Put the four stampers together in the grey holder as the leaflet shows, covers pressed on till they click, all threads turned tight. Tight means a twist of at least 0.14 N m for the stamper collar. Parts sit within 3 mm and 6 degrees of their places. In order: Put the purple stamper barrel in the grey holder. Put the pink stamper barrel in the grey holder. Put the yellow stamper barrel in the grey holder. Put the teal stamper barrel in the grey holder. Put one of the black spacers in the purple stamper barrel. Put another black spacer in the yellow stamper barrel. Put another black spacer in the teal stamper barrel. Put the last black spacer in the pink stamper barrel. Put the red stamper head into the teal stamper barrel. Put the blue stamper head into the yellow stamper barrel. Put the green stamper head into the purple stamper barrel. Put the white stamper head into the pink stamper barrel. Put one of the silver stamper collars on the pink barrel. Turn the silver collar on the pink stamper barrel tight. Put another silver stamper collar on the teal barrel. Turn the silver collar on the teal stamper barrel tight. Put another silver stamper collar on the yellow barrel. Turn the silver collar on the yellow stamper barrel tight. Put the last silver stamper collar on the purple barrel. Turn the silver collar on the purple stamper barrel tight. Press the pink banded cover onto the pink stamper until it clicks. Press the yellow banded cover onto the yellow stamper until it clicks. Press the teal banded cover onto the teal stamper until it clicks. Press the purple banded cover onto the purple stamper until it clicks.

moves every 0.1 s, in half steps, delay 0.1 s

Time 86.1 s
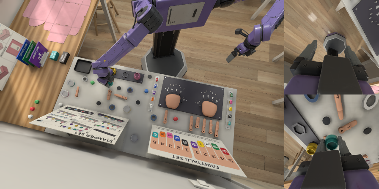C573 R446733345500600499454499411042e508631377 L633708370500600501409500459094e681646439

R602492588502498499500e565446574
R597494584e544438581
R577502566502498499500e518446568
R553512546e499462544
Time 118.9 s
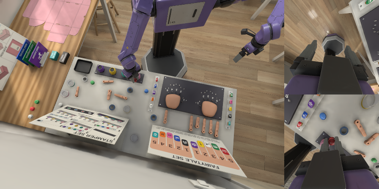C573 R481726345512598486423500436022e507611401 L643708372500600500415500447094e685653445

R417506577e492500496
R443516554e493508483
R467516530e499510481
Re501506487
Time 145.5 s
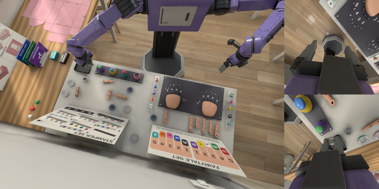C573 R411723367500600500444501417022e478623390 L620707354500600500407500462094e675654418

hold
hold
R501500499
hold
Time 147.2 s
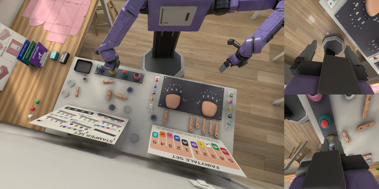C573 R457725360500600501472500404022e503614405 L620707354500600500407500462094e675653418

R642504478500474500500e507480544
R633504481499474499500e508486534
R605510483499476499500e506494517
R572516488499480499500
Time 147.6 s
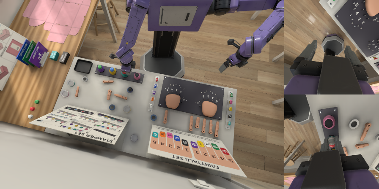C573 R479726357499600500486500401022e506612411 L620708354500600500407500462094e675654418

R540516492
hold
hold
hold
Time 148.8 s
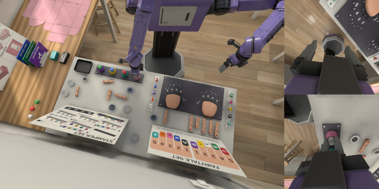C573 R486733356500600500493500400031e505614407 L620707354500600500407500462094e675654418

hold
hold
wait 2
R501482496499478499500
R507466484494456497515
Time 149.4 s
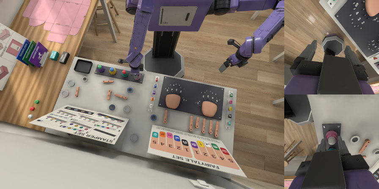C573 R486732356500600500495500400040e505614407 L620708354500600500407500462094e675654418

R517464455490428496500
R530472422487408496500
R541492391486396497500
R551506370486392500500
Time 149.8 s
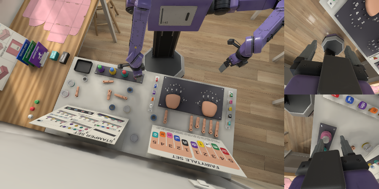C573 R489728346503600495538494408055e501613406 L620707354500600500407500462094e675654418

R554516359483390500500
R557518356482390501500
R556518355479390504500
R557520353477390506500
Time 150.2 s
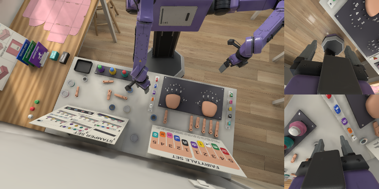C573 R498730324507599490584489447055e501622394 L620707354500600500407500462094e675654418

R557520353476390507500
R559520355475392508500
R557520356473392510500
R554520364474394511500
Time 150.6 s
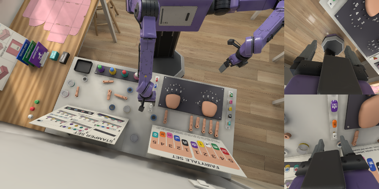C573 R507733301511598483599490504055e503636382 L620708354500600500407500462094e675654418

R543528396474406511500
R530534431479422510500
R516528465484450507500
hold
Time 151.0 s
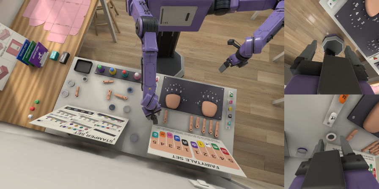C573 R512738287514597478587498549055e502650375 L620708354500600500407500462094e675654418

hold
hold
hold
hold
R500516500e508512497
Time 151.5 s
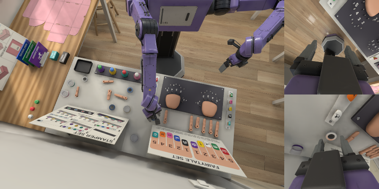C573 R513738286514596477585500553055e502650375 L620708354500600500407500462094e675654418

R499530499e513524496
R499536499e514528494
R501532499e506522494
Re501512496
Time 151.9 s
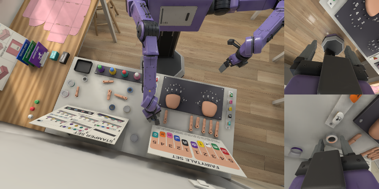C573 R512743286514596477585500552055e504654374 L620708354500600500407500462094e675654418

R500510500
hold
R500500500500500500460
R500500500500500500460
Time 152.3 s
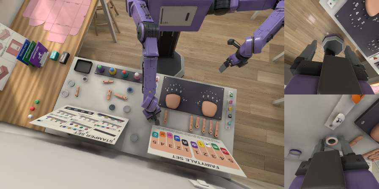C573 R513744286514596477585500552040e504654374 L620707354500600500407500462094e675654418

R500500500500500500460
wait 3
R500478503500488500500
R499454507500478500500
R496428518500464500500
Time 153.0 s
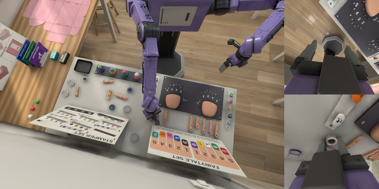C573 R513743286515596477584500555038e503653374 L620708354500600500407500462094e675654418

R490416535500454500500e490432524
R480418556500446500500e487418532
R471430576501442499500
R463450602501442499500e477408548
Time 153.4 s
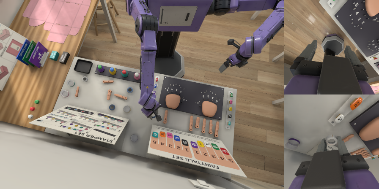C573 R511731292520596481568501573038e501641379 L620708354500600500407500462094e675654418

R456468620501442499500e476408555
R451482636501442499500e471412559
R450490643503440500500e473422561
R448492647503440500500e480432562
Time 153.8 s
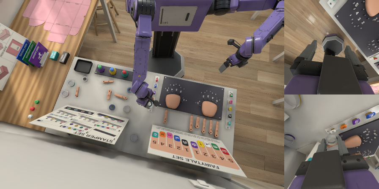C573 R505726307525596486546501589038e498629386 L620707354500600500407500462094e675654418

R446494647503440500500e483438562
R446494647503442500500e486444562
R446494647503442500500e483448562
R446494644503442500500e477454562
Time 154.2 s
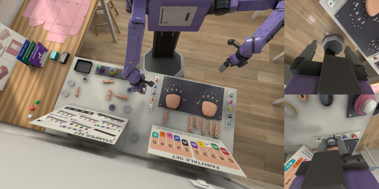C573 R496724329527596495515501599038e495619396 L620707354500600500407500462094e675654418

R447496637503442500500e486462557
R459506609503448500500e489476537
R471516576503458500500
R484516541503474500500
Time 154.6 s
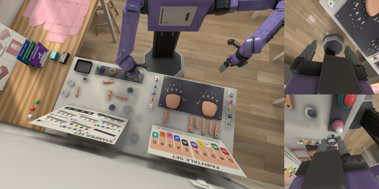C573 R488724352527596504481501598038e492612406 L620707354500600500407500462094e675654418

R491512520
hold
R499502504500498500500
hold
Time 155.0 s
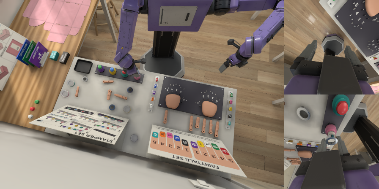C573 R486726356527596508473500596038e491612406 L620708354500600500407500462094e675654418

hold
R501514499
R501526499
R501534499
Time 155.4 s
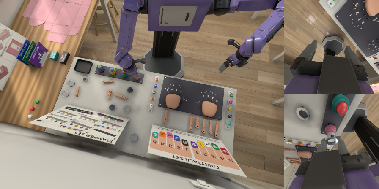C573 R486727356527596508473500596038e490612404 L620707354500600500407500462094e675654418

R500532500
R500526500
R500520500
hold
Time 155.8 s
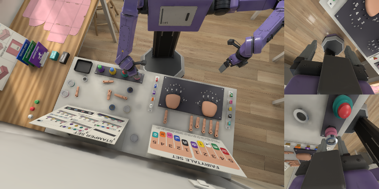C573 R487732356527596508473500596038e489614401 L620707354500600500407500462094e675654418

R500506500
hold
hold
R500502500500500500513
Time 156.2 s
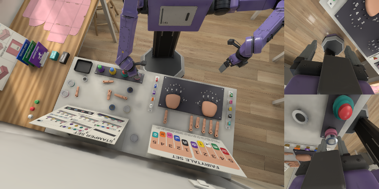C573 R487733356527596508473500596038e489614401 L620707354500600500407500462094e675654418

hold
hold
hold
hold
Re479498501
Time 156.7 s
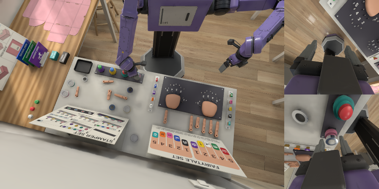C573 R487733356527596508473500596051e489614401 L620708354500600500407500462094e675654418

Re467496504
R500500500497500506500
R497502500496500516500
R497502500493500524500
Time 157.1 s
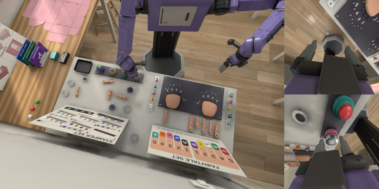C573 R486733356524597507473500596051e487614402 L620707354500600500407500462094e675654418

R497502500491500531500
R499500499491500534500
R496500499491500534500
R496500499491482525500
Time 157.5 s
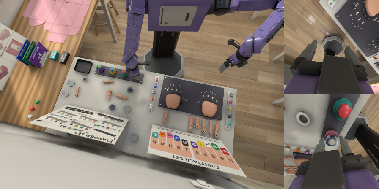C573 R486733356507600502473500596051e499614405 L620707354500600500407500462094e675654418

R497500500493456516500
R499500501497432506500
R497500500499418501500
R500500500500430500500
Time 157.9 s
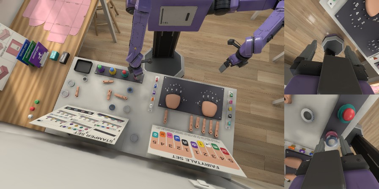C573 R486733356500600500447500585051e501613406 L620707354500600500407500462094e675654418

R500500500500454500500
hold
R500500500500492500460
R500500500500498500460
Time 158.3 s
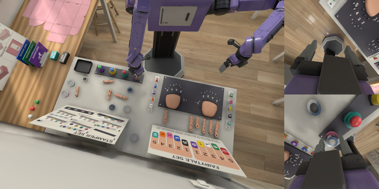C573 R486733356500600500431500572038e500613406 L620708354500600500407500462094e675654418

R500500500500500500462
hold
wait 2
R500500500500546500500
R500500500500592500500e528508500
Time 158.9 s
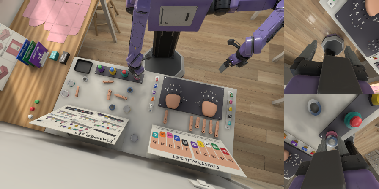C573 R486733356500600500434500575038e501613406 L620707354500600500407500462094e675654418

R500500500500630500500e525508500
R500500500501644501500e510504499
R500500500500648500500e504502499
R500500500500650500500e497500500
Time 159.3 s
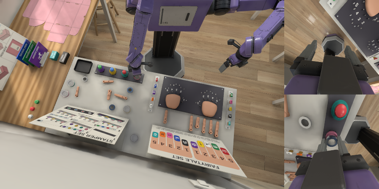C573 R486733355500600500501500600038e504614406 L620708354500600500407500462094e675654418

R499500501500650500500e500500500
R499500501501650501500e500500500
R499500501501650501500e501500499
R499500501501650501500e500500500
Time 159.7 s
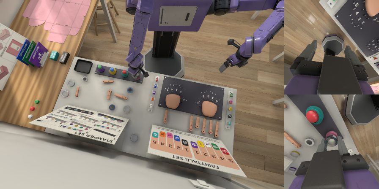C573 R486733355500600500573500568038e504614406 L620708354500600500407500462094e675654418

R499500501501650501500e500500500
R500500500500650500500e500500500
R500500500500650500500e500500500
R500500500500652500500e503502500
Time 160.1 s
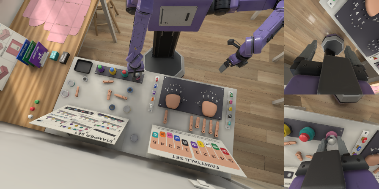C573 R486733355500600500600500503038e504614406 L620708354500600500407500462094e675654418

R501500501501652501500e500500500
R501500501501650501500e503502500
R501500501501650501500e499500499
R500500500500650500500e500500500
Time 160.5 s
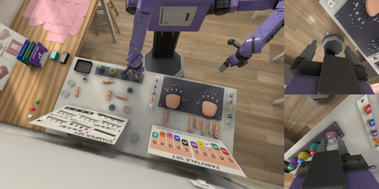C573 R486733355500600500570500429038e504614406 L620708354500600500407500462094e675654418

R500500500500650500500e496500499
R500500500500650500500e499500499
R500500500500650500500e499500499
R500500500500652500500e501502499
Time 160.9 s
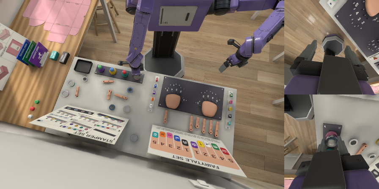C573 R486734355500600500485500401038e504614406 L620707354500600500407500462094e675654418

R500500500500652500500e499500499
R500502500500652500500e500502500
R500502500500650500500e496500499
R500500500500650500500e499500499
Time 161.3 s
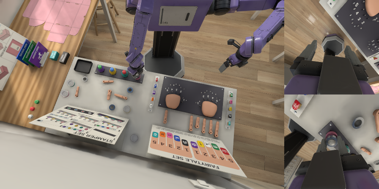C573 R486734355500600500417500444038e504614406 L620708354500600500407500462094e675654418

R500500500500650500500e496500499
R500500500501644499500e499500499
R500500500500612500500e499502499
R500500500500574500510
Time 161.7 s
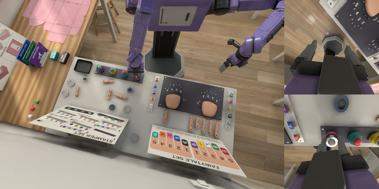C573 R486734355500600500402500518038e504614406 L620708354500600500407500462094e675654418

R500500500500538500509
hold
hold
R500500500500494500500
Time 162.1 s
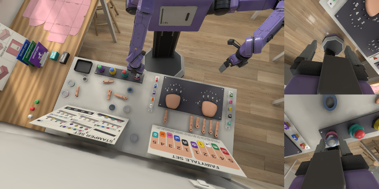C573 R486734355500600500406500534047e505614406 L620707354500600500407500462094e675654418

R500500500500456500500e493498499
R500500500500412500500e489496500
R500500500500376500500e482494499
R500500500500360500500e477494500
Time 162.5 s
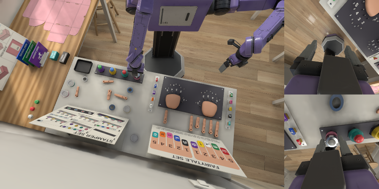C573 R486734355500600500400500498047e503614406 L620707354500600500407500462094e675654418

R499500501500354500500
R500500500500352500500
R500500500501352499500
R500500500501352499500
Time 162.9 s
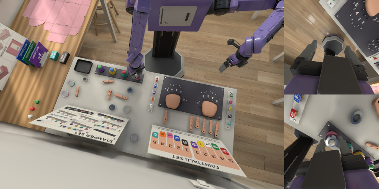C573 R486734355500600500425500434047e501613406 L620707354500600500407500462094e675654418

R500500500500352500500
R500500500499352499500
R500498500499350499500
R499498501500352500500
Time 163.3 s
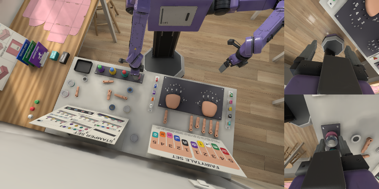C573 R486734355500600500506500400047e500613406 L620707354500600500407500462094e675654418

R499498501500352500500
R500500500500352500500
R500500500500350500500
R500500500499350499500
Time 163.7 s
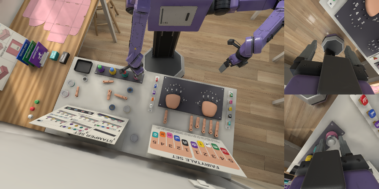C573 R486734355500600500577500436047e501613406 L620707354500600500407500462094e675654418

R500500500499352499500
R500500500500352500500
R500500500500352500500
R500500500500352500500
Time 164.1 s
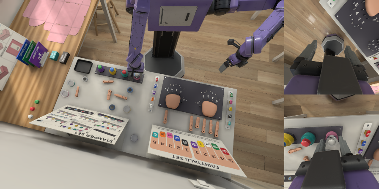C573 R486734355500600500599500511047e501613406 L620707354500600500407500462094e675654418

R500500500501352499500
R500500500501352499500
R500498500500352500500
R500498500499350499500
